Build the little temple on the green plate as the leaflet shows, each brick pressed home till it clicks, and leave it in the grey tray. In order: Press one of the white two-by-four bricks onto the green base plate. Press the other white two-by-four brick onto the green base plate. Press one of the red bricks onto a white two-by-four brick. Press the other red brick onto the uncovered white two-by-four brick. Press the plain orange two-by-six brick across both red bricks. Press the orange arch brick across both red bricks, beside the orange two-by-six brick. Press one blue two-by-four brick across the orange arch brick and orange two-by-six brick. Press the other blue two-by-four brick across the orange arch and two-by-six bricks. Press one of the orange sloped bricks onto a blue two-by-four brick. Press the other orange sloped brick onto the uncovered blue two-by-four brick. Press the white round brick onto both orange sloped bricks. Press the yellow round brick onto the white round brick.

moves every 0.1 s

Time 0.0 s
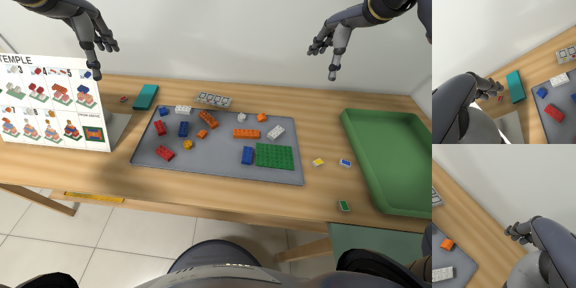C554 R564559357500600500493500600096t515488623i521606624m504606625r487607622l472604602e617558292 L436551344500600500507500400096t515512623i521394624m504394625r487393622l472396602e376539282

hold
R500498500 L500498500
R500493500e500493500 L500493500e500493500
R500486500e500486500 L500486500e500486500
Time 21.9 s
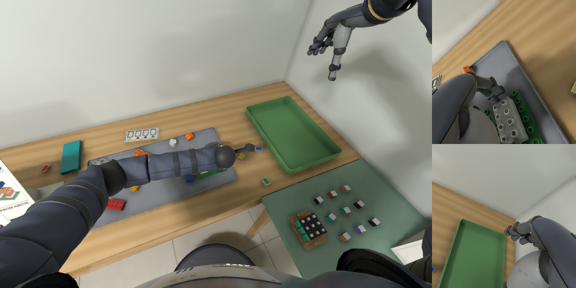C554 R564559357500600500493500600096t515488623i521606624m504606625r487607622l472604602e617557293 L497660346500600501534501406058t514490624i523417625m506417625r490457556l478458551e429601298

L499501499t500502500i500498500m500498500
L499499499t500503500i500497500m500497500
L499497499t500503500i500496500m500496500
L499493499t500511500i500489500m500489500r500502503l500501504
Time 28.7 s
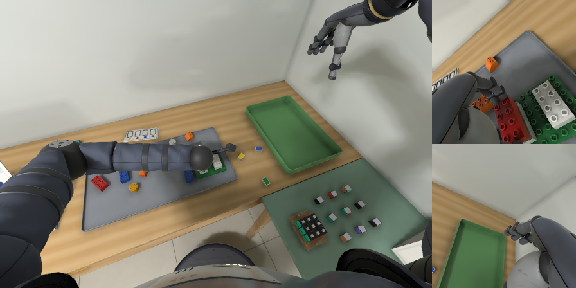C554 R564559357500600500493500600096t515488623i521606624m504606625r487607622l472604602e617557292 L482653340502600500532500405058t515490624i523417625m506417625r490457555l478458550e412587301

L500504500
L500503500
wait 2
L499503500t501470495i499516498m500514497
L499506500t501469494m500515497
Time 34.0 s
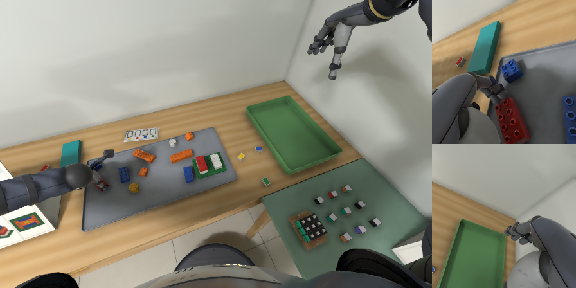C554 R564558357500600500493500600096t515488623i521606624m504606625r487607622l472604602e617557292 L382660321500600499581500442066t515494624i524412625m507412625r490460566l478461560e362568252

L500502500t500495500i500505500m500505500
Lt500495500i500505500m500505500
Lt500499500i500501500m500500501
Lt501490500i500504500m500504500r500500499l501500499
Lt501480498i499509500m499509499r500500497l501500497
Lt502472496i499513499m499513497
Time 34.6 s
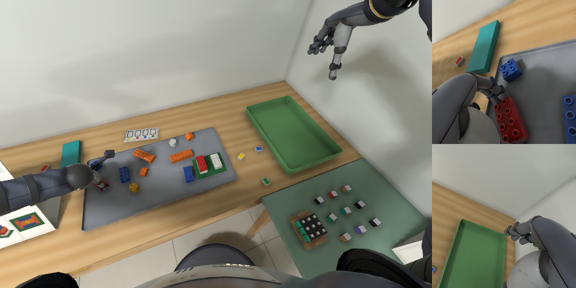C554 R564558357500600500493500600096t515488623i521606624m504606625r487607622l472604602e617557292 L382661321500600499581500442059t515490624i524416625m506416625r490460565l479461558e362568253

Lt502474496i499513499r500500497l501500497
Lt502473495i499515498m500514497r500500497l501499497
L500496500
L502491500r500500497l500500498
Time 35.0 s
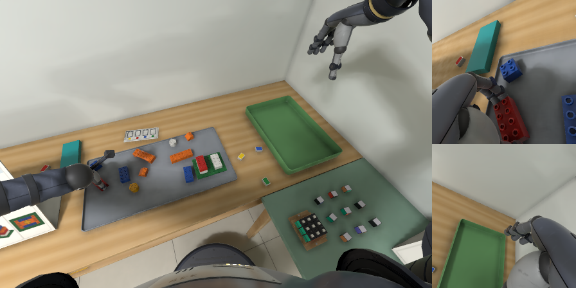C554 R564558357500600500493500600096t515488623i521606624m504606625r487607622l472604602e617557292 L382660321500600499581500442058t515489624i523417625m506416625r490460561l479460555e362568252

L511484502500502500500i499514499l500500498
L522478505500504499500t501473496r500499497l500500498
L537474508500506500500
L550473511500507500500r500499498l500499499e507501523
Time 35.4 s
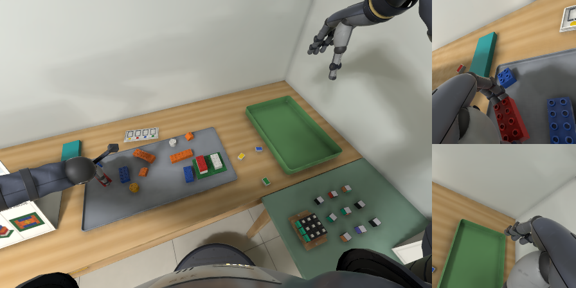C554 R564558357500600500493500600096t515488623i521606624m504606625r487607622l472604602e617557292 L392651323500600500578500438058t515489624i523417625m506416625r490460558l479460552e363567254

L558473513500509500500e512504532
L562475513500510500500e516506537
L563482513500510500500r500499499l500499499
L563488513500509500500
